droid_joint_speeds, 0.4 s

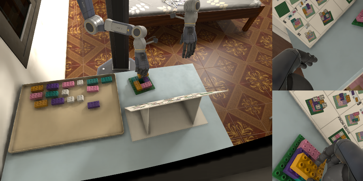R joints -42 30 -21 69 -22 -75 39, 439 151 62, 8 -20 -98, 93 36 0, 14, tips 18 27 124, 17 67 125, 6 45 62, -10 43 56, -22 42 51. L joints 106 101 -136 117 35 -11 51, 303 411 132, 0 0 -100, -100 0 0, 96, tips 15 12 123, 21 -106 124, 4 -106 125, -12 -107 122, -28 -104 102. Torso joints 610. Base. Camera 1063 81 836, -55 4 -84, 2 100 4

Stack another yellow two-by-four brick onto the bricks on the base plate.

[0.00, -0.03, -0.02, -0.03, -0.07, 0.05, 0.04, 1.00, 0.000, 0.000, 0.000, 0.000, 0.000, 0.000, 0.000, 0.000, 0.000, 0.000, 0.000, 0.000, 0.000, 0.000, 0.000, 0.00, 0.00, 0.00, 0.00, 0.00, 0.00, 0.00, 0.00, 0.000, 0.000, 0.000, 0.000, 0.000, 0.000, 0.000, 0.000, 0.000, 0.000, 0.000, 0.000, 0.000, 0.000, 0.000, 0.000, 0.000, 0.000, 0.000]
